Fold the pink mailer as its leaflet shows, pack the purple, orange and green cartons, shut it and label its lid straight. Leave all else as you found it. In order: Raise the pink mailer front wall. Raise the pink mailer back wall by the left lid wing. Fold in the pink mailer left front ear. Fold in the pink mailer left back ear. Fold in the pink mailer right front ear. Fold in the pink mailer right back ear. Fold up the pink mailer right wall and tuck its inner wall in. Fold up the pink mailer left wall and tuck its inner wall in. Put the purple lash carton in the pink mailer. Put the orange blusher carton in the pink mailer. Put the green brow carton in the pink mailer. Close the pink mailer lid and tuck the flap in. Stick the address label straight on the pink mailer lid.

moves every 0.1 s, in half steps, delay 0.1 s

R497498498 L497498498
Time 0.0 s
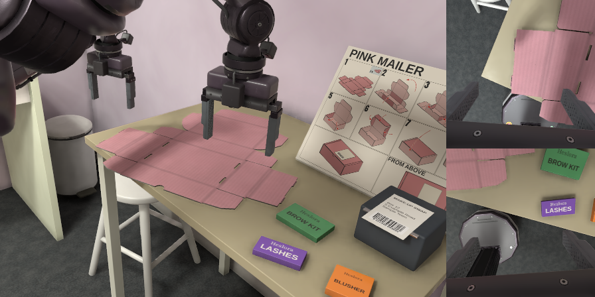C527 R510586417500600500589500455110e519485350 L431609516500600500589500455110e386573443

R497494498 L497494498
R497482498e500484507 L498484499e498480506
R498468499e499466509 L498468499e498464506
R498454499e500456507 L497454498e500454507
R497446498e498454503 L495446497e503452507
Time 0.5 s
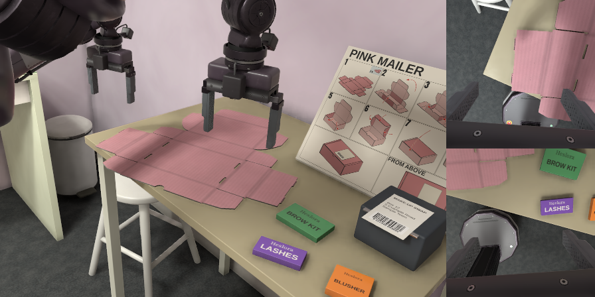C527 R511581417500600500589500455110e519481350 L431604516500600500589500455110e386570443

R497448498e498454503 L497448498e501452506
R497456498e500456507 L498456499e498454506
R497458501e499458509 L497458501e498454506
R497460501e499460509 L496460499e498456506
R497460498e500460507 L497462498e498458506
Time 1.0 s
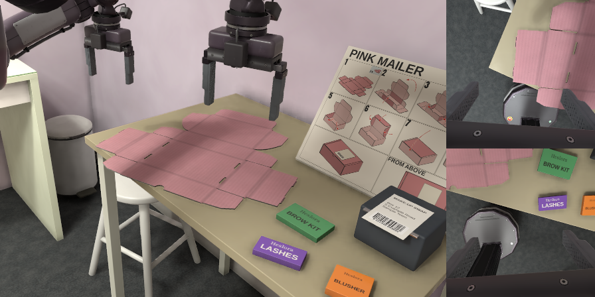C527 R511567417500600500589500455110e519467349 L431590516500600500589500455110e387556443

R497460498e500460507 L497462498e498456506
R497460498e500460507 L497460498e498456506
R497466498e501460510 L497466498e496458507
R497480498e501472513 L497480498e494468506
hold
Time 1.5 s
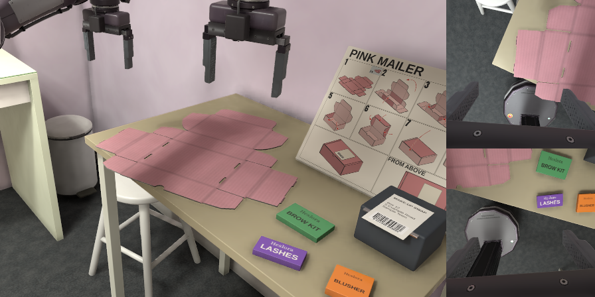C527 R510559417500600500589500455110e519458349 L431582516500600500589500455110e386547443

hold
hold
hold
hold
B502500498
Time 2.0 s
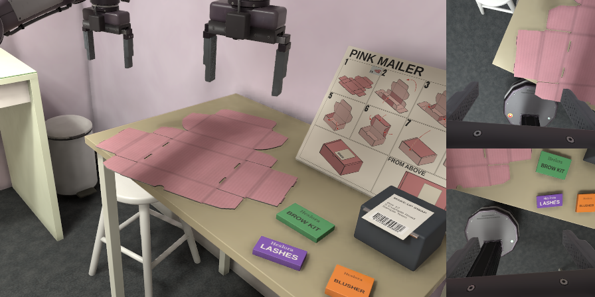C527 R511559417500600500589500455110e519457350 L431582516500600500589500455110e386546443

B507499493
B514498485
B522497477
B529496469
B534494463
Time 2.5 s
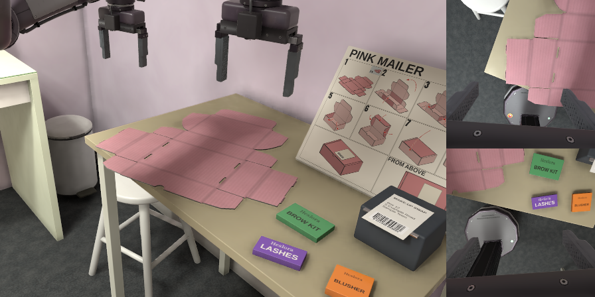C527 R519558417500600500586500449110e524457349 L446582520500600500586500449110e397546452

B539493459
B542493455
B544493452
B545492451
B545492452
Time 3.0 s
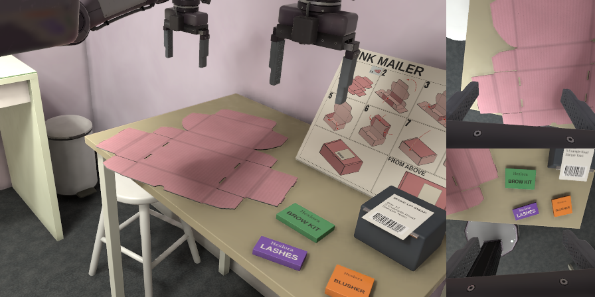C527 R539559413500600500577500437110e532457346 L483582527500600500577500437110e420546465

B543493455
B540494457
B535494461
B530495467
B525496474
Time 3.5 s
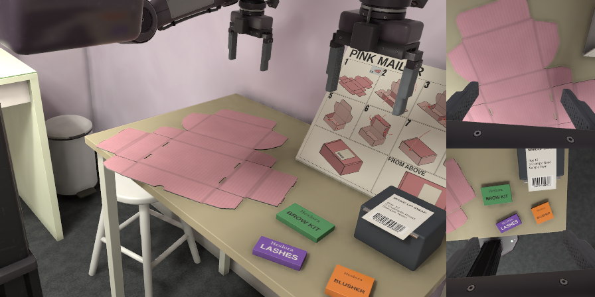C527 R560559407500600500566500425110e541457341 L523582528499600500566500425110e451546477

R494496498 B518498481
B510499488
hold
hold
hold
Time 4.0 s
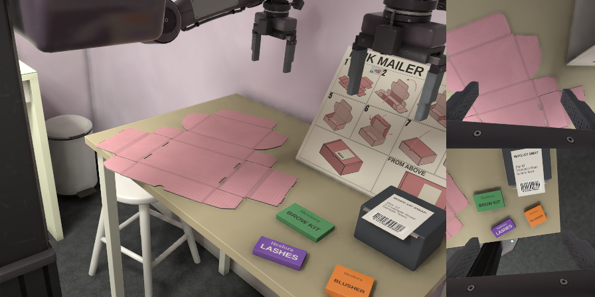C527 R565559404500600500562500422110e544457338 L535582527500600500562500422110e463546479

hold
hold
hold
hold
hold
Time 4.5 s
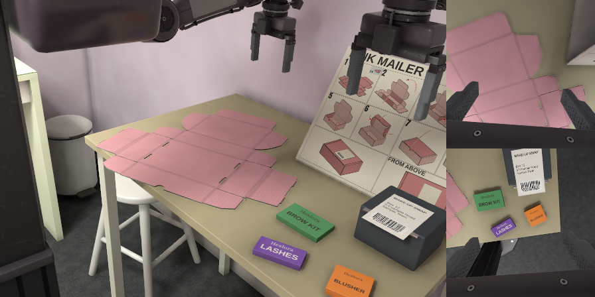C527 R565559404500600500562500421110e545457339 L535582526500600500562500422110e463546480

hold
hold
hold
L494502506500498500500
L488506514504494501500
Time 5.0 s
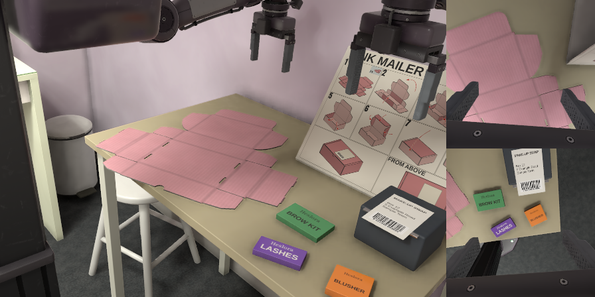C527 R565559403500600500562500421110e545457339 L534582527500600500562500422110e463546480

L482510524508492498500
L472516535511488498500
L463520542514484497500
L456526548518482498500
L453528550522482495500
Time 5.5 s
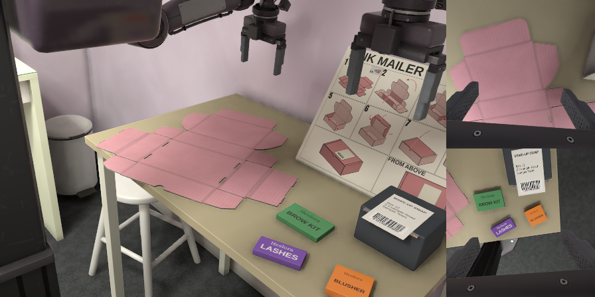C527 R565559404500600500562500422110e545457339 L528586535500599510571507430110e457549483

L449530552525484495500
L448530550528488494500
L450526544529492493500
L458520535531500489500
L472510525532510488500e410500539
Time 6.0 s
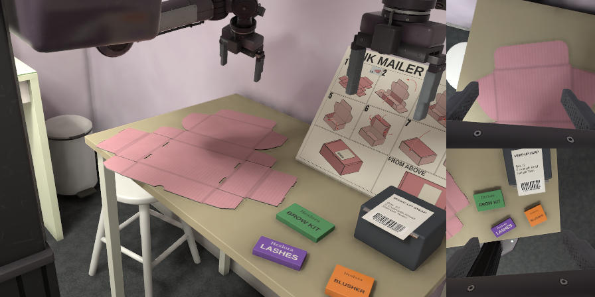C527 R565559404500600500562500422110e545457339 L515595549505592538579520442110e432556493

L492500512529524488500e418488544
L513488494529540488500e430472555
L529478478527554492500e441456564
L534476463524566497500e453442567
L526482450518574502500e461432570
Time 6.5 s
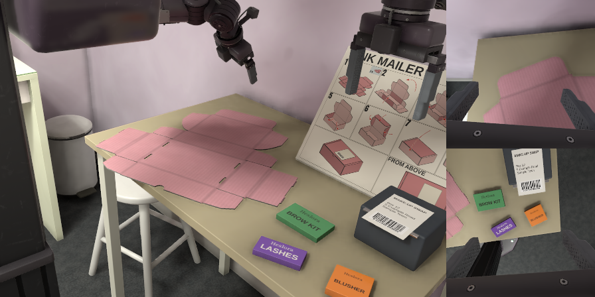C527 R565558404500600500562500422110e545457339 L519592546533578553552532421110e413547508

L504496443512574510500e464426565
L472512441507570519500e465422556
L441526444501564524500e462422547
L414538448494556527500e460424539
L392542453489546531500e460428529
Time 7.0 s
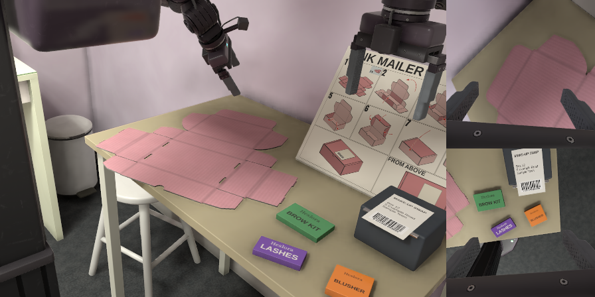C527 R565559404500600500562500422110e545457339 L511596532546582533496539408110e404530521

L379542459485538533500e461436520
L374536462482530531500e461440512
L374528465481522528500e462446506
L382520465481516526500e466454501
L395514467482512524500e472466498
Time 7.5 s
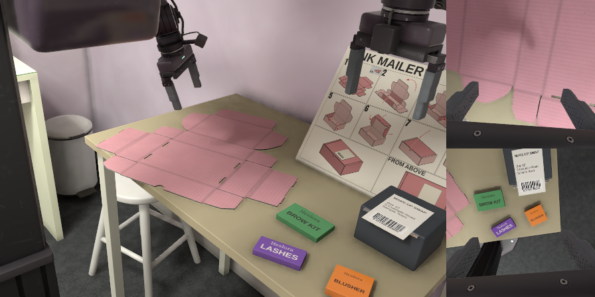C527 R565558404500600500562500422110e545457339 L478606521527596508460518410110e391512526

L412508471484508521500e478474497
L432504477486506515500e485480497
L452502483491504511500
L472498489494502506500
L490498493
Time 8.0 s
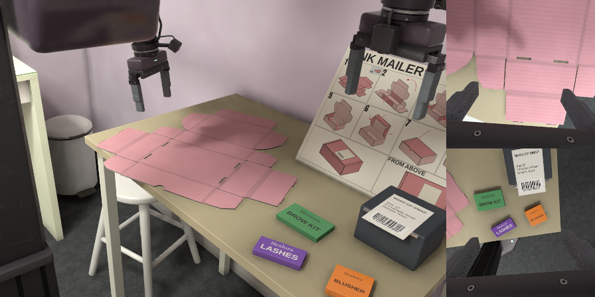C527 R565558404500600500562500421110e545457339 L458608515513599494453501412110e384505525

hold
hold
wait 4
L497498498
hold
hold
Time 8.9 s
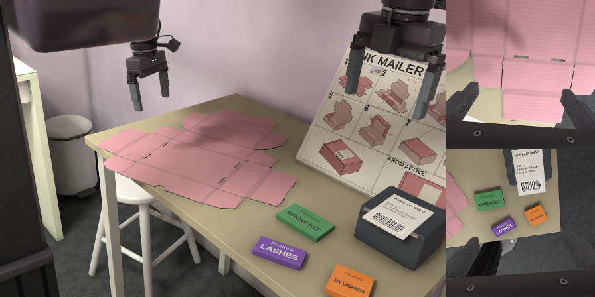C527 R565558404500600500562500422110e545457339 L458608515513599493453500412110e383504524

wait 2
R499500497
R501504496503498499500
R504508493506496502500
R507512490508496503500e498506489 L499498497
R508516488509494501500e497506486
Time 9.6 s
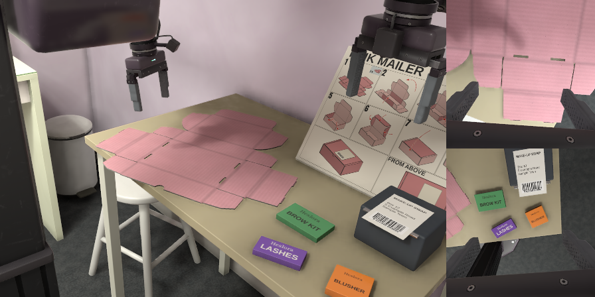C527 R566560403499600503564503423110e544459336 L458608515513599493453500412110e383504524

R509520487510492499500e496514481
R509526487513490499500e495520475
R508530488516490501500e494526470
R508534488517488499500e492526468
R506540487518486498500e490530467
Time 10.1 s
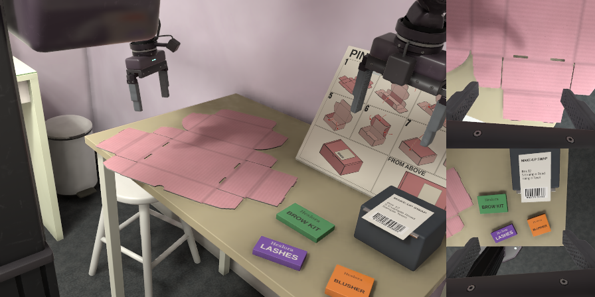C527 R568567400498599514570512429110e543463330 L458608515513599493453500412110e383504524

R502544489521486497500e490536465
R497548493524486497500e488544463
R492552497523484494500
R486558503524482492500
R479560510525482490500e487564470
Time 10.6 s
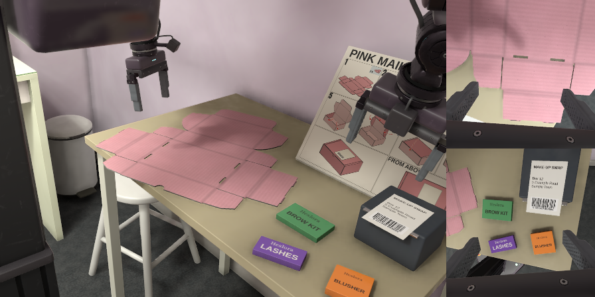C527 R568581399498594534580522444110e539474320 L458608514513599493453500412110e383504524

R472562517527482489500e486570474
R464564526525482488500e487574477
R452564536524480485500
R444562545525478483500
R434560553524478482500e488582497
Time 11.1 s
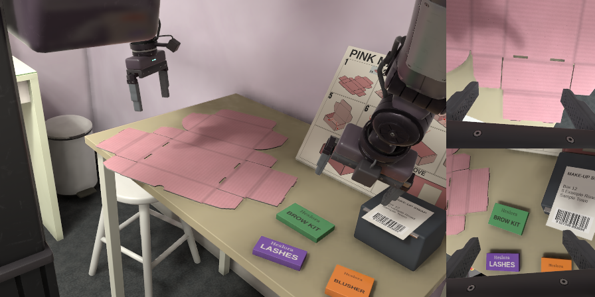C527 R559599406499583555591523466110e536493313 L458608514513599493453500412110e383504524

R426556561523478479500e492582509
R417550572523476477500e492586516
R406548574520476477500e492586523
R400538575518474476500e495580530
R394528577516474475500e496574538
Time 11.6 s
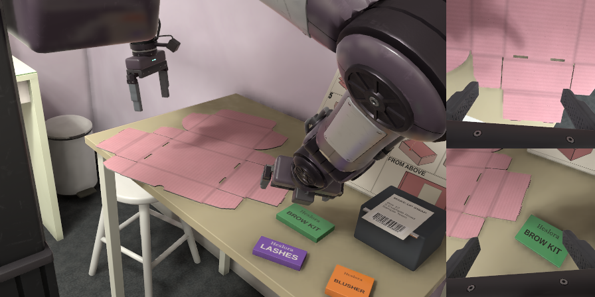C527 R538614425500570571599509491110e533515316 L458608515513599493453500412110e383504524

R388522575515472474500e497572544
R386514571515470474500e499566549
R383506564513470473500e500560555
R384500556511470472500e502554559
R387498548511470472500e503548562
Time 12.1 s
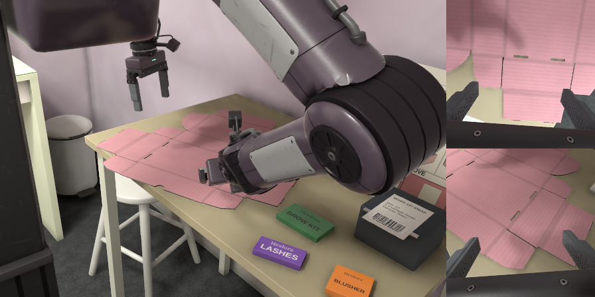C527 R504618447495560580596480520110e532537331 L458608515513599493453500412110e383504524

R390494540511470469500e503542564
R394490531511468469500e503536564
R403490520508468469500e504530563
R411490511508470469500e505524561
R417490505508470469500e504518560
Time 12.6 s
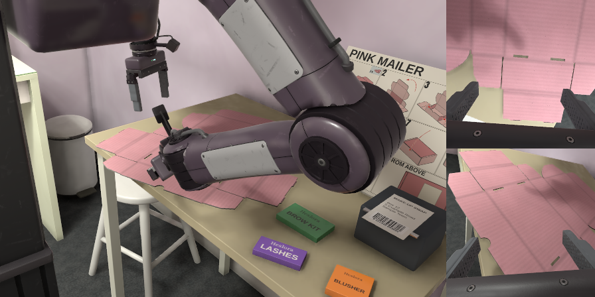C527 R476616455488555583576452543110e533547349 L458608515513599493453500412110e383504524

R428492500507472471500e503514557
R438494495508474474500e504510553
R446496491508476474500e501508549
R456496487507478476500e502504544
R463496487507480478500e502502540
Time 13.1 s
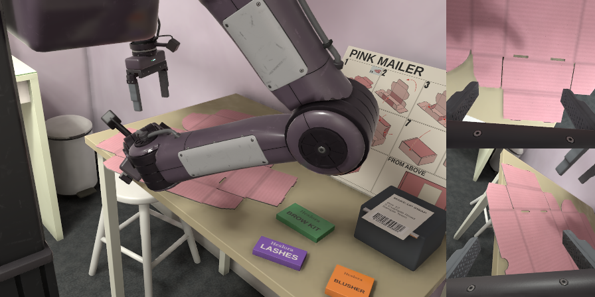C527 R461615455482553583551433554110e533549360 L458608515513599493453500412110e384504524

R470498487505484482500e501502534
R477500487504486483500e501502527
R482500491503488488500e502500523
R487500491503492492500e501498517
R493498493502496494500e500498512
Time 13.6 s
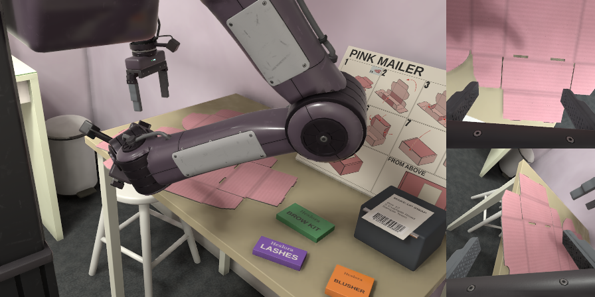C527 R454615452479553582532424557110e534550370 L458608515513599493453500412110e384504524

R496498495502498497500
hold
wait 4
R501498496
hold
hold
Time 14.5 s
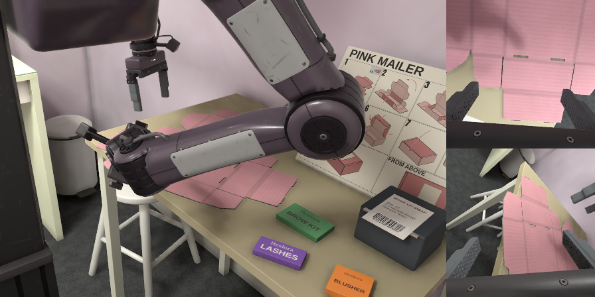C527 R454614452479552582530423557110e534550370 L458608515513599493453500412110e384504524

hold
R497506498 L513516492497500493460
R494512498e492508490 L527536484493500486460
R493518500e487512484 L537554476488500478460
R494524498e484512487 L546564473485500471500
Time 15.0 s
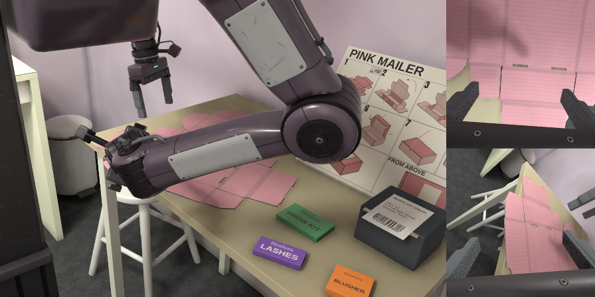C527 R453616452479553582530423557110e532551369 L462614513520597489453500412102e384506525

R493524500e484512492 L549568473487500470460
R492524502e484512492 L548566471487498470460
R493524500e484512492 L539558478489498476464
R493524500e484512492 L524546485494500484500
R491524499e485510497 L513534492
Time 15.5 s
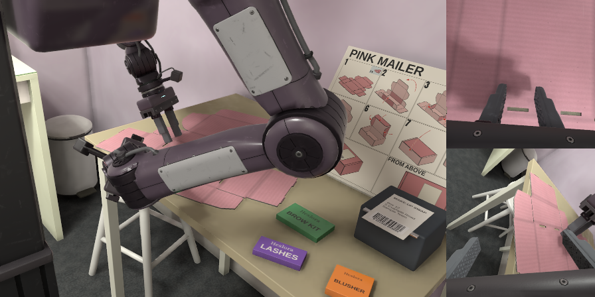C527 R451623453479552582530423557110e527554366 L473631507542588478454500411030e389516524

R493524500 L503526495499500497500
R493524500 L498514496
R494526501
R495526504 L487508494
R497524505498498499460 L478508490
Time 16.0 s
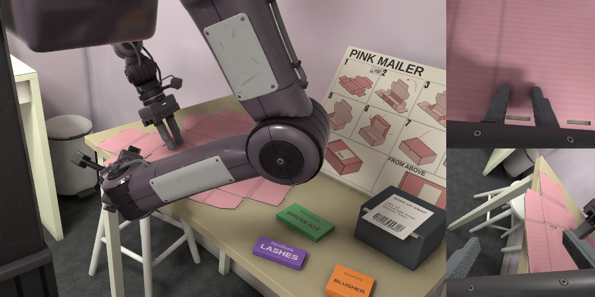C527 R449630454479552582530423557110e523557367 L475635506545586477453501411030e392520523

R498524506498498499460 L465508484
R500522507500500500460 L460510481
R499518504 L460510481
R501512503 L465510484
R501506503 L476510489
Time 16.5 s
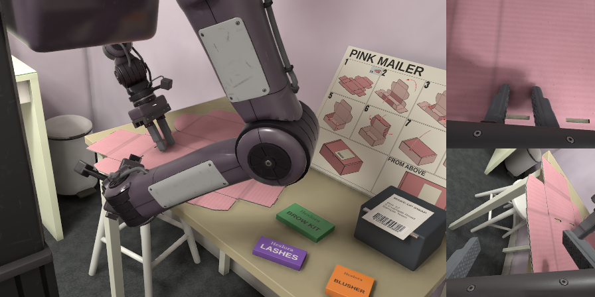C527 R449637456478553582530423557110e520559369 L468635503546586477454501411029e387518522

R500502500
R501500498500500500460
R499498497500500500460
R499498497500500500460
R499500497500500500467
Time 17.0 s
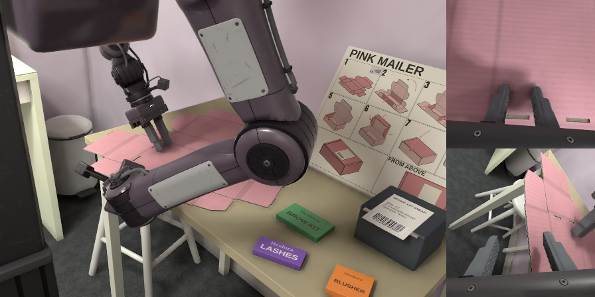C527 R449637456478553582530424557044e519559369 L467635503546586477454501411029e386517522

hold
hold
hold
R506498506
R513498516500498500500
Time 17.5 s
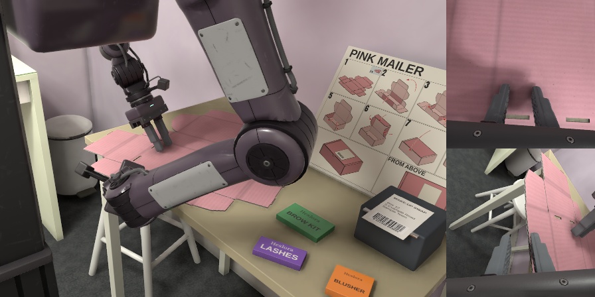C527 R449637456478553582530424557025e519559369 L467635503545586477454501411029e386517522

R520498525500496500500
R523494527
R513478516500498500500
R504462505e526484505
R503454507
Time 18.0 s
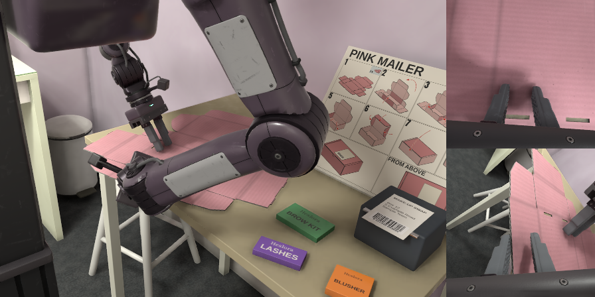C527 R453634462476553581528424558026e523557371 L467635503545586477454501411029e386517522

R506454513
R510454521
R513456528
R516462534
R520470539
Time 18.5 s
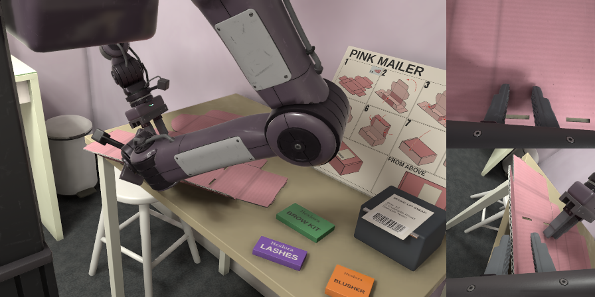C527 R455623466476554581528424559026e529553372 L467635503545586477454501411029e387517522

R522478543
R524486547
R522496546e507492529 L492508495
R522506546
R520516542
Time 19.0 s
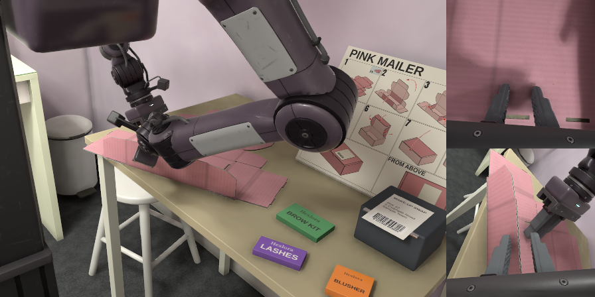C527 R462619478476553581529424558025e532550378 L467635503545586477454501411029e386517522

R517522535
R512526525
R508528513 L491504496
R504526505 L489484502502498508500
R503526499 L491460513503494514500
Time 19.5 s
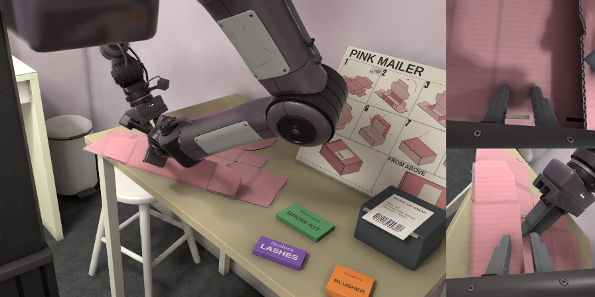C527 R464624484476552582529423557024e530551382 L466635503544587477454500411030e386517522

R502524497 L507448543505492518500
L514456569506492520526
L523476589507490522500
L528494595507490522500
L529500594506490523500e566518517
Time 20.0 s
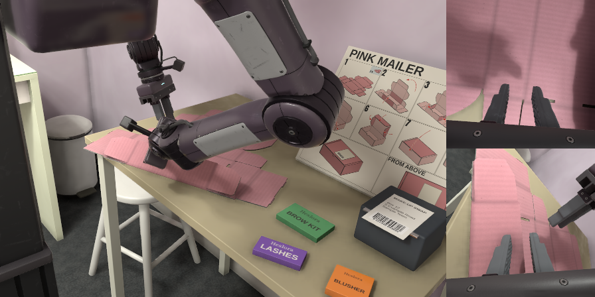C527 R464624485476551583529423556023e529552382 L469625519530594485462498408030e388513524

L528502595506490523500e571514516
L528502595507490522500
L527502594507490522500
L529508594507490522500
L528516588507490522500
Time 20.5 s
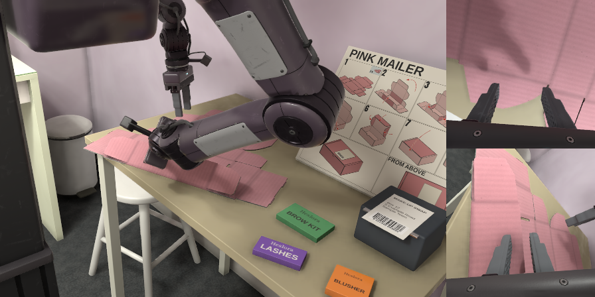C527 R465624485476551582529423556023e529552382 L478627549509599493472496404056e414519528

L524524569505492518500
L518526545506494513500
L509518523
hold
hold
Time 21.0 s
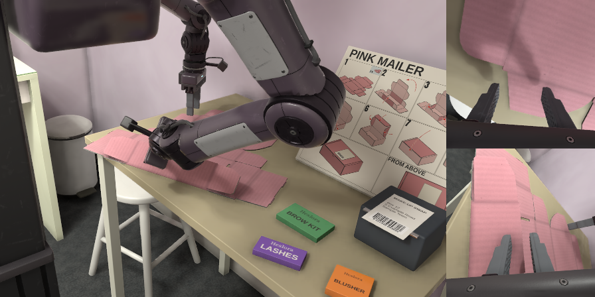C527 R465625485476551582529423556023e529552382 L482632560499600497477497403056e432523524

hold
hold
hold
hold
L499498497
